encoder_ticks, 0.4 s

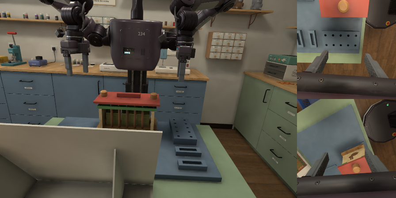R joints 145 41 -130 116 -74 34 86, 431 -206 264, 0 0 -100, -94 35 0, 80. L joints 146 42 -132 116 -73 35 -120, 431 214 264, 0 0 -100, -100 7 0, 79. Torso joints 724. Base. Camera 1146 89 409, -94 0 -33, -2 100 5
3694,2519,571,3367,1211,2440,3028,80,3713,2522,544,3367,1219,2445,684,79,724,0,0,2048

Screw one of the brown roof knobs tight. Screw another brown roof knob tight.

done
